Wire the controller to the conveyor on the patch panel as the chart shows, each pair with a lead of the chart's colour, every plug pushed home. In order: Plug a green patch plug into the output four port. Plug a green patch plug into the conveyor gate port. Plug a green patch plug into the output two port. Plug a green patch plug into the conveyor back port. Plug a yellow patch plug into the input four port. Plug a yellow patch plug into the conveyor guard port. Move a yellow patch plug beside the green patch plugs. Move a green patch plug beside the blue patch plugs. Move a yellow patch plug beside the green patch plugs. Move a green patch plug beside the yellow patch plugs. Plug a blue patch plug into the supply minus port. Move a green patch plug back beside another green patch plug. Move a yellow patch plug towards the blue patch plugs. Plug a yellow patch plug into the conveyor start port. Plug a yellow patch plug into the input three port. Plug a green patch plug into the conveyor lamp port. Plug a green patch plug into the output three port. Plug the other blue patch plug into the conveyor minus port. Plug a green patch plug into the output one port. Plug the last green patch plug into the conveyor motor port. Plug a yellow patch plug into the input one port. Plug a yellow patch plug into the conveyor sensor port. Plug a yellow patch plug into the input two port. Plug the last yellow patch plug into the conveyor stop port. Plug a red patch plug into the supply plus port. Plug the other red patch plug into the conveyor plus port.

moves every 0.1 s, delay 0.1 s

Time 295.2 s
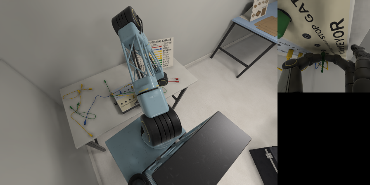C558 R501727387431572492512500401007t500483657i530594676m500512660r470595676e489578398 E463558

R500508502
R499510502
R499511502
R499509502
R499509502t500512494m500477486
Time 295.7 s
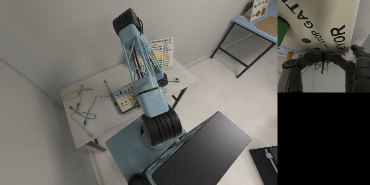C558 R501729388431572492511500401007t500483655i530594676m500513659r470595676e490580400 E463558

hold
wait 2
R498502501t500506498m500487494
R498500501t500500499m500499500
R498500501t500499500m500501500
R498500501
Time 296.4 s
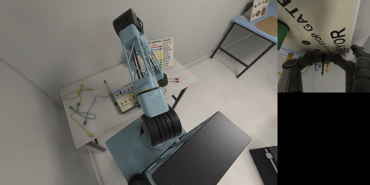C558 R501729387431572492511500401008t500483656i530594676m500514660r470595676e490580399 E463558

Rt500499500
Rt500498500i500502499m500501500r500502499
Rt500494501m500504500
Rt500495500
Rt500497500m500504499
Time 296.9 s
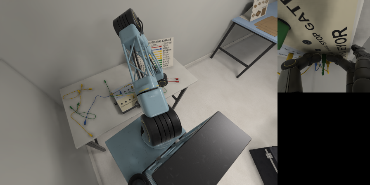C558 R501730388431572492511500401016t500479656i530596676m500518660r470596675e490580399 E463558

Ri500507497m500502500r500507497
Rt500500501i500513493r500512494
R500500499i500519489r500516491
Rt500500502i500518488r500516490
Ri500514490r500514490
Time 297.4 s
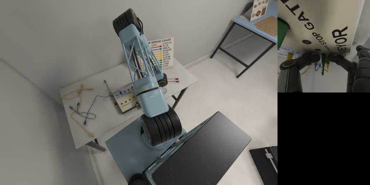C558 R501730387431572492512500401019t500478657i530613666m500520660r470612667e490580399 E463558

Ri500510492r500511491
Rt500499501
R502494500t500497501i500504497m500502500r500505496
R507483501
R511467504i500501499
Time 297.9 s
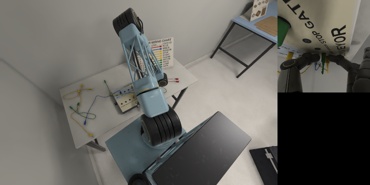C558 R502727387431572492512500401022t500476658i530625657m500522660r470624657e490577398 E463558

R510451508500502500500t500499500e501455479
R496448514500506498500
R474457519499512497500i500503497
R456471523498517496500
R448484524498520495500
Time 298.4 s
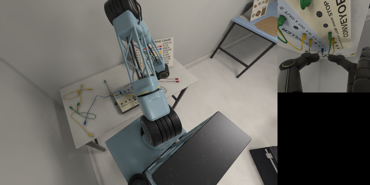C558 R495705396434575502496499400024t500475658i530622660m500522660r470624657e484553382 E463558

R445493523498522494500
R444497522498523494500e460480458
R445499523498523494500i500504496e461484458
R445500523497523495500e465486459
R446500523497523495500
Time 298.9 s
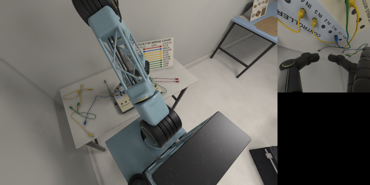C558 R467703408447582521457496410024t500475658i530622659m500522660r470624657e465543361 E463558

R446500524496523495500i500503497
R446500524496524495500
R447500525496524495500i500503497
R447502525495523496500
R447505525495523497500
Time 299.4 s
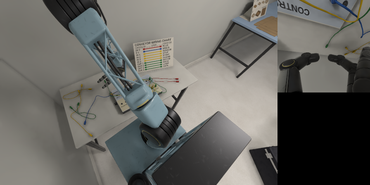C558 R440704421465588532424493435024t500475658i530621660m500522660r470624657e456539348 E463558

R450513525495522497500i500503497
R452524524495521498500
R461538521496517499500
R472551516497511500500i500503497
R483553509499505500500
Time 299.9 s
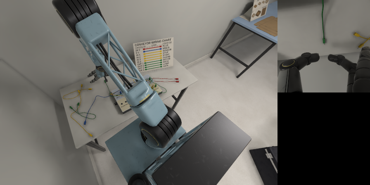C558 R418719432479592534407492465024t500475658i530620661m500522660r470624657e452553359 E463558

R493544504i500503497e462543499
R499528501i500503497e472529494
R501513500i500503497e484515494
R501504500i500503497e493505496
Re497501498
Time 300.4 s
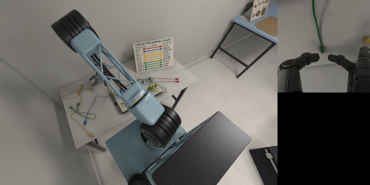C558 R416732433479592534406492466024t500475658i530617664m500522660r470624657e442565359 E463558

Re499501499
Re499500499
Re500499499
Re500500500
Re500500500
R500502500502501501500
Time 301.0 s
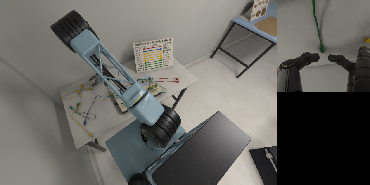C558 R416732433479591535406492466024t500475658i530616665m500522660r470624657e442565359 E463558

R500505501505502502500e472515477
R499508501508502503500e461524466
R500509504511503504500e455533459
R501509505513504504500e453541454
R500510505515504504500e454547452
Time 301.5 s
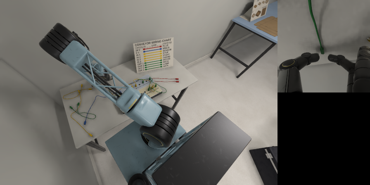C558 R416735434476586546406491468024t500475658i530616665m500522660r470624657e424577343 E463558

R500509505515504504500e459550453
R501509504514503504500e465550456
R501508503509502502500e477539469
R500507501505501501500i500506495e488523484
R500508501i500506495e493514491
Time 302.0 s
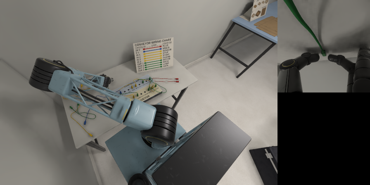C558 R416739437474574562405490471024t500475658i530617663m500522660r470624657e412595329 E463558

R500509500t500501500i500508493m500499500
R499508499t500505500i500505495m500496500
R499508499m500495500
Rm500495500
Rm500495500
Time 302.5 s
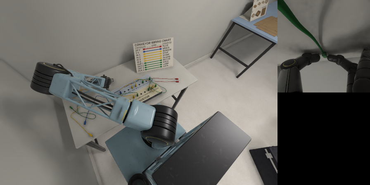C558 R416741437473573563405489472017t500479657i530623658m500519660r470624657e411597329 E463558

Rt500502501m500495500
Rt500502501m500495500
Rt500499500m500498499
Rt500504498i500499501m500490494r500496503
Rt500509495i500496504m500482489r500493506
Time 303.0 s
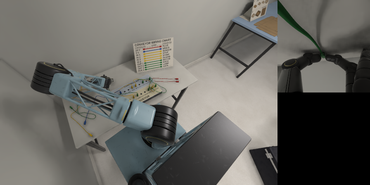C558 R416741437473573563405489472011t500480657i530623659m500515660r470624657e411597329 E463558

Rt500512494i500492507m500479487r500493506
Ri500489509m500481488r500492506
Rt500513494i500490508m500480488r500492506
R499507499t500514494i500490508r500492506
R499506500i500489509r500492505
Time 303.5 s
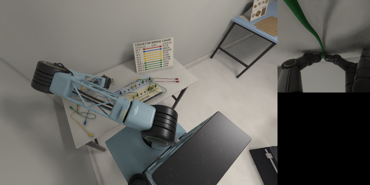C558 R416741437472573562405487472007t500482656i530621660m500512659r470613666e411597330 E463558

R498496502i500488509r500492505
R498483505r500493504
R499462509m500479487r500492504
R500445511t500511494i500493504m500480488r500493504
R506442510498501498500i500494504r500494503e522443501
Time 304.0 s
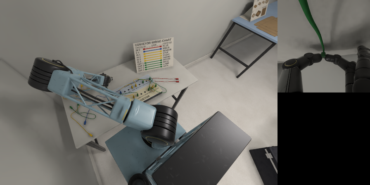C558 R416730439473573563405490471007t500483656i530609669m500512659r470601673e415584329 E463558

R514451508495503497500t500512494i500494503m500479487r500495502
R519459507494504497500i500495503r500497501
R521471505493504497500i500497501r500497501
R521483503491504497500t500512493i500496502
R519489503491505498500
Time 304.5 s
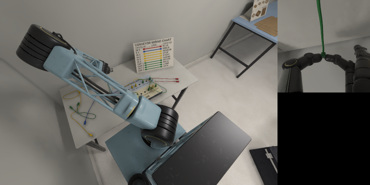C558 R423709443480579558403492477007t500483656i530601674m500512659r470595676e432558337 E463558

R519489504491505498500i500496502
R520489503491505498500
R519491503492505498500
R517495503492504499500
R515498503492504499500t500512494i500498500m500480488
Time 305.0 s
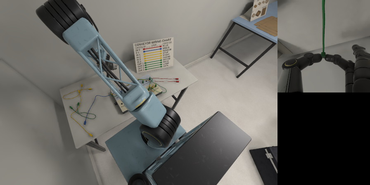C558 R433704444488587547401494486007t500483656i530597676m500512659r470595676e454545352 E463558

R515498504492504499500
R515498503492504499500t500512493i500498501m500479487
R515498503493504499500e543494527
R517498504492505499500e539497524
R519498504491506500500t500511494i500499500m500481489e541499525
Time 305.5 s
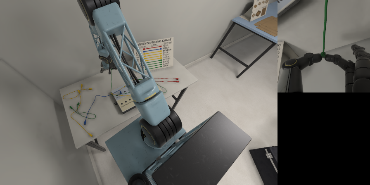C558 R441703445493593537400495495007t500483656i530595676m500512660r470595676e475541366 E463558

R524499505489507500500t500509495i500499500m500484491r500499500e543501525
R526499507489508500500t500510494m500482489e540503523
R528500507488508500500t500512493m500479487e536505521
R537499509485511501500r500501500e537507521
R548499509481515502500t500514493m500477487e538510522
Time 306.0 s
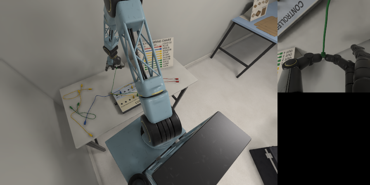C558 R455703448498598520401496509007t500483656i530594677m500512660r470593676e494542377 E463558

R553499509479517503500e541513523
R553499506479518505500e546515523
R553499501480518506500e551516522
R553499497480517507500
R551499490480517509500
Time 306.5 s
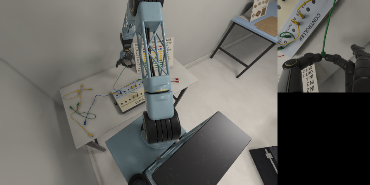C558 R481702450492599486408498540006t500483657i530594677m500512661r470595676e518549387 E463558

R548500483480517510500
R546500476480516511500
R542500470480515513500
R539500464481515514500
R536501460483514514500
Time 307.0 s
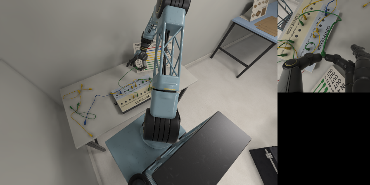C558 R504701438466585460423500564006t500483657i530594677m500512661r470595676e546556391 E463558

R528501463486511512500
R519501471490508509500
R509501484494504505500
R503501494t500512493m500479487
Rt500509495i500498501m500485491r500498501
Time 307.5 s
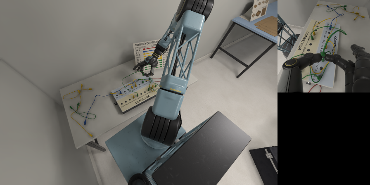C558 R514700424447570453434500575006t500483657i530594677m500512661r470595676e560559389 E463558

Rt500506496m500490494r500497501
Ri500499500r500498501
Rt500506497i500501500m500489494r500500499
hold
hold
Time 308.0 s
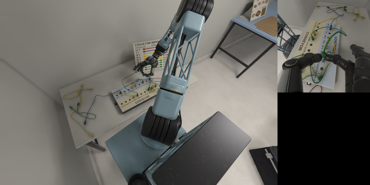C558 R514701424447570452433501575007t500483657i530593677m500513661r470592677e560559389 E463558

hold
hold
R512501505499500501500
R522507510
R525526511499500502500t500507496i500501499m500488493r500501500
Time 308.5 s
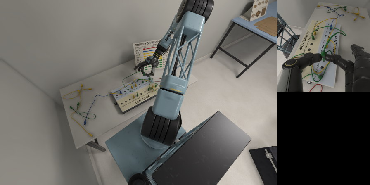C558 R519702427447570452433501575007t500483657i530594677m500513661r470593676e563561390 E463558

R518544508499500502500
R509546504
R503536502t500508495m500486492
R500519500t500510494m500484490
Rt500511494m500481489
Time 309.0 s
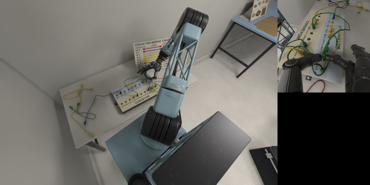C558 R524720429446568451433501574006t500483657i530595676m500512660r470594676e567578397 E463558

Rt500510495i500499500m500484491
Rt500507497i500498501m500489494r500499501
Rt500506497i500499501
hold
Ri500501500
R500502500
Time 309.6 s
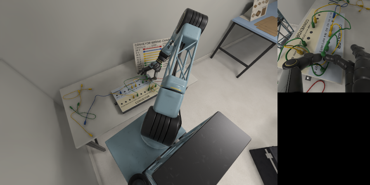C558 R524720429446568451433500575007t500483657i530594677m500512660r470593677e567578397 E463558

R500505500
R500506499r500501499
R499506499
R499505500
R500504500
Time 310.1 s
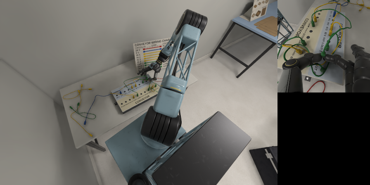C558 R524723429446568451433500575007t500483657i530594677m500512660r470594676e567580398 E463558

R501503500
R500502500
R500502500
R500503500
R500503500
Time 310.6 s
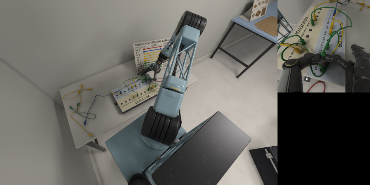C558 R524724429446568451433500575007t500483657i530594677m500512660r470594676e567581398 E463558

R500503500
R500503500
R500503500
R500503500
hold
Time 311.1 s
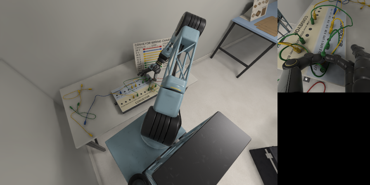C558 R524726429446568451433500575007t500483657i530594677m500512660r470594676e567582399 E463558

R500500499t500509496m500485491
hold
hold
R499500500
hold
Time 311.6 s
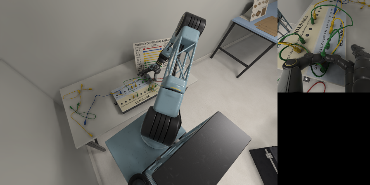C558 R524726429446568451433500575006t500483657i530594677m500512660r470594676e567582398 E463558

hold
Rt500506497i500499500m500488493r500499501
R499500501r500500501
R497500505
R495499509500500501500i500501499
R494499511
R495499511
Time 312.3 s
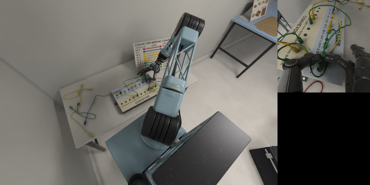C558 R522726432445568451433500575007t500483657i530594676m500512660r470594677e566584399 E463558

R495496512
R497495507
R501499498
R505504489
R507503485
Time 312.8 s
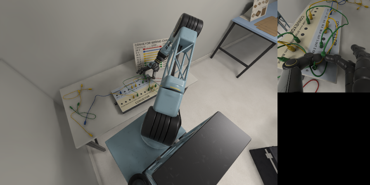C558 R522725433445568451433500575007t500483657i530594676m500512660r470594677e566584400 E463558

R506501486t500507497m500487493r500500499
hold
Rm500488494
R500500500
hold
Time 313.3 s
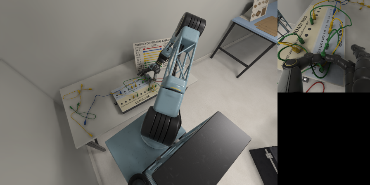C558 R523726429445568451433500575007t500483658i530594676m500512661r470594676e567583398 E463558

hold
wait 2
R499499501
R499498502
R498498503
R499500503
